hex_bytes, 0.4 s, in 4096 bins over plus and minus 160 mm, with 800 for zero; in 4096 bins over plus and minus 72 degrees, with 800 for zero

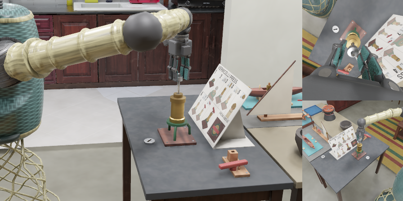R 123 511 1715, 0 100 0, 86 0 52, 42. Camera 791, 1 34 94, 100 -2 0

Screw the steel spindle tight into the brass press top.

8027FA8058028052F29F5
